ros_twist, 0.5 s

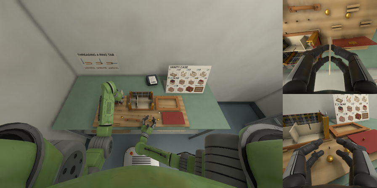R 386 -78 69, 91 -33 -26, -34 -94 0, 34, tips 19 -25 147, 18 25 147, -18 25 146, -18 -25 146. L 503 185 192, 25 -4 -97, 14 99 0, 0, tips 19 7 146, 18 -6 146, -18 -6 146, -18 7 146. Base. Head 0 56. Camera 103 0 880, 56 0 -83, 0 -100 0

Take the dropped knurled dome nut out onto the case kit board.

right_twist: {linear: {x: 0.041, y: -0.043, z: 0.048}, angular: {x: 0.12, y: 0.28, z: -0.30}}
right_gripper: {position: 0.034}
right_thumb: {thumb_x: 0.000, thumb_y: 0.000, thumb_z: 0.000}
right_index: {index_x: 0.000, index_y: 0.000, index_z: 0.000}
right_middle: {middle_x: 0.000, middle_y: 0.000, middle_z: 0.000}
right_ring: {ring_x: 0.000, ring_y: 0.000, ring_z: 0.000}
left_twist: {linear: {x: 0.000, y: 0.000, z: 0.000}, angular: {x: 0.00, y: 0.00, z: 0.00}}
left_gripper: {position: 0.000}
left_thumb: {thumb_x: 0.000, thumb_y: 0.000, thumb_z: 0.000}
left_index: {index_x: 0.000, index_y: 0.000, index_z: 0.000}
left_middle: {middle_x: 0.000, middle_y: 0.000, middle_z: 0.000}
left_ring: {ring_x: 0.000, ring_y: 0.000, ring_z: 0.000}
cmd_vel: {linear: {x: 0.000, y: 0.000}, angular: {z: 0.000}}
head: {pan: 0.00, tilt: 0.00}
